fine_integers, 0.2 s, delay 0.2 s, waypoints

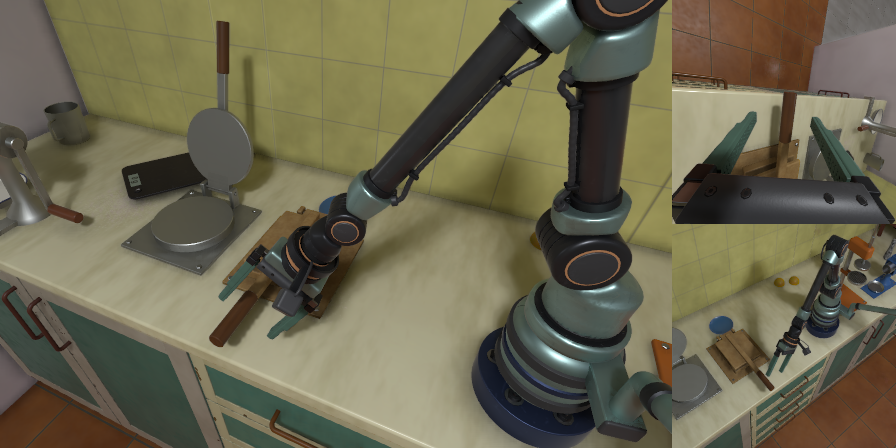R 427 51 112, 58 7 -81, 81 -11 57, 80. Camera 222 382 580, 18 -76 -63, -97 -25 2
42696,5102,11156,19892,18170,7024,8000

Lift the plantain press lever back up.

done
